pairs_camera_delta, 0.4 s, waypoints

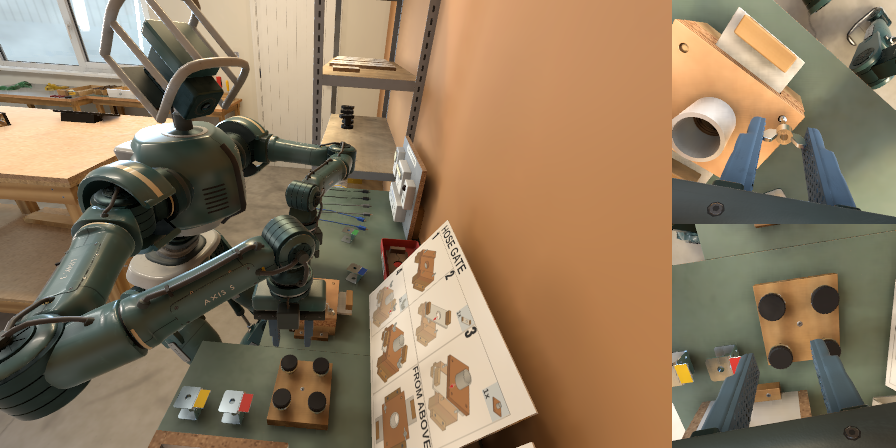R -77 201 532, -5 84 53, 100 3 5, 44. L -85 116 769, -6 85 52, -37 -50 78, 32. Base. Camera 606, 6 -85 -53

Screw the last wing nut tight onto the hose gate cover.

R: position x=+0 y=+0 z=+0 rotation rx=-0.1 ry=+0.0 rz=+0.0 | L: position x=+0 y=+14 z=+8 rotation rx=+0.0 ry=+0.0 rz=-0.1 grip=-31 | base forward=+0 left=+0 turn_left=+0.0
